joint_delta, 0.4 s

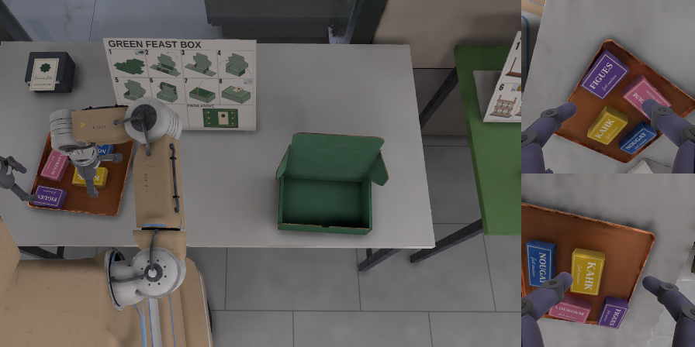R joints 103 11 -106 100 -66 8 6, 369 -79 123, 1 13 -99, -99 11 1, 76, tips 0 -47 146, 0 46 147. L joints 102 16 -103 103 -70 6 17, 377 102 132, 4 -13 -99, 94 34 -1, 71, tips 0 45 146, 0 -43 147. Torso joints 492. Base. Camera -120 -445 1297, 33 -7 -94, -18 -98 1

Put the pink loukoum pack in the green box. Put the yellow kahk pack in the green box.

R432384467282531494493500t500501500i500501500 L421377485219494455716502t500500499i500498500
